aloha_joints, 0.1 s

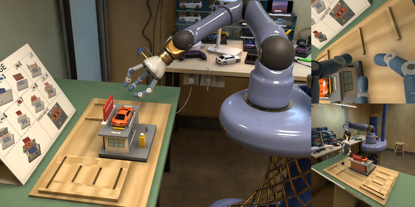R joints 102 78 82 134 -118 29 -143, 507 -161 112, 77 16 -62, -59 -17 -79, 40, tips 0 -28 147, 24 14 147, -24 14 147. Torso joints 539. Base. Camera 610 977 684, -14 -86 -49, -99 16 0
[1.786, 1.367, 1.430, 2.341, -2.060, 0.510, -2.503, 0.28, 0.000, -0.028, 0.147, 0.024, 0.014, 0.147, -0.024, 0.014, 0.147, 0.539, 0.000, 0.000, 0.000]

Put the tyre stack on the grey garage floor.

[1.818, 1.502, 1.349, 2.297, -2.179, 0.476, -2.515, 0.28, 0.000, -0.028, 0.147, 0.024, 0.014, 0.147, -0.025, 0.014, 0.147, 0.540, 0.000, 0.000, 0.000]
